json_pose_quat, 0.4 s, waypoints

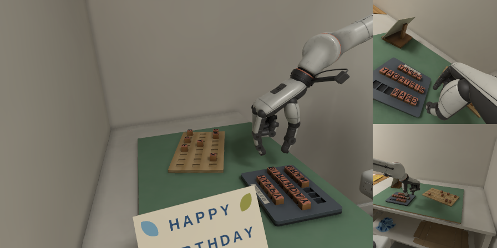R 475 -144 89, 2 2 -100, 98 -22 2, 25, tips 21 34 177, 21 99 178, 9 62 104, -14 57 91, -31 56 84. Base. Camera 890 456 431, -25 -91 -34, -95 30 -9
{"arm": {"position": [0.475, -0.144, 0.089], "rotation": [0.000, -0.781, -0.625, -0.016], "gripper": 0.025, "thumb": [0.021, 0.034, 0.177], "index": [0.021, 0.099, 0.178], "middle": [0.009, 0.062, 0.104], "ring": [-0.014, 0.057, 0.091], "little": [-0.031, 0.056, 0.084]}, "base": [0.000, 0.000, 0.000]}

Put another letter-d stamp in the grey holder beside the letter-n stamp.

{"arm": {"position": [0.491, -0.294, 0.087], "rotation": [-0.011, -0.814, -0.581, -0.013], "index": [0.022, 0.098, 0.178], "middle": [0.009, 0.062, 0.106], "ring": [-0.014, 0.057, 0.094], "little": [-0.030, 0.056, 0.084]}}
